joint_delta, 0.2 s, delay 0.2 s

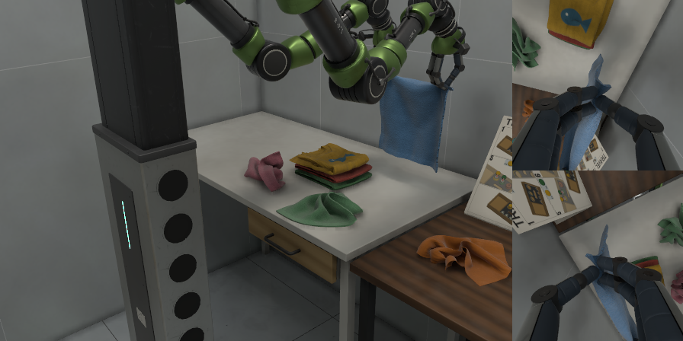R joints -12 36 82 -18 -77 -151, 732 -111 1131, 9 5 -99, -95 31 -8, 0, tips 0 -6 142, 12 8 145, -12 8 145. L joints -13 37 82 -17 -77 -152, 731 95 1131, 9 -5 -99, 96 26 7, 0, tips 0 6 141, 12 -8 144, -12 -8 145. Torso joints 760. Base. Camera -493 -947 1479, 53 76 -38, 81 -59 -5

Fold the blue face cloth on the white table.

R483424650496437480500t500515492i500486494m500487494 L488423654487432490500t500486493i500512495m500513494 B500500500
